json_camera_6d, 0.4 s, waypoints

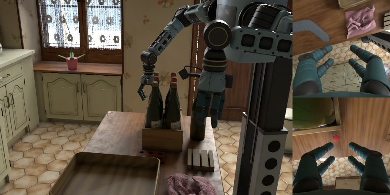R 11 -1 1699, -1 94 34, -98 -7 17, 32, tips 19 -24 131, 19 24 131, -19 24 131, -19 -24 131. L 170 54 828, -1 94 34, 40 -31 86, 38, tips 19 27 131, 19 -27 131, -19 -27 131, -19 26 131. Base. Camera 724, 1 -94 -34
{"right": {"position": [0.011, -0.001, 1.699], "rotation": [-0.187, 0.328, -0.926, -0.982, -0.072, 0.173], "gripper": 0.032, "thumb": [0.019, -0.024, 0.131], "index": [0.019, 0.024, 0.131], "middle": [-0.019, 0.024, 0.131], "ring": [-0.019, -0.024, 0.131]}, "left": {"position": [0.170, 0.054, 0.828], "rotation": [-0.915, -0.150, 0.374, 0.403, -0.308, 0.862], "gripper": 0.038, "thumb": [0.019, 0.027, 0.131], "index": [0.019, -0.027, 0.131], "middle": [-0.019, -0.027, 0.131], "ring": [-0.019, 0.026, 0.131]}, "base": [0.000, 0.000, 0.000]}

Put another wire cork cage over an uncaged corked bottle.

{"right": {"position": [0.043, 0.069, 1.734], "rotation": [-0.593, 0.260, -0.762, -0.805, -0.209, 0.555], "gripper": 0.032, "thumb": [0.019, -0.024, 0.131], "index": [0.019, 0.024, 0.131], "middle": [-0.019, 0.023, 0.131], "ring": [-0.019, -0.023, 0.131]}, "left": {"position": [0.170, 0.054, 0.828], "rotation": [-0.915, -0.149, 0.375, 0.403, -0.308, 0.862], "gripper": 0.038, "thumb": [0.019, 0.027, 0.131], "index": [0.019, -0.028, 0.131], "middle": [-0.019, -0.026, 0.131], "ring": [-0.019, 0.026, 0.131]}, "base": [0.000, 0.000, 0.000]}
